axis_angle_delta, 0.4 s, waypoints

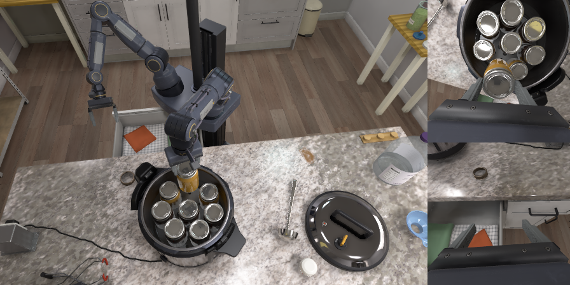R 470 -212 98, 44 50 -74, 74 -67 -1, 104. L 534 401 356, 2 0 -100, 85 -52 2, 69. Base. Camera 843 748 1168, -46 -34 -82, -59 81 -1

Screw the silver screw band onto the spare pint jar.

right position: 0.0 0.0 0.0; rotation: 0.04 -0.99 -0.10 0.1
left position: -0.2 0.0 -6.6; rotation: 0.62 0.79 0.05 0.5; gripper: 6.0
base: 0.0 0.0 0.0
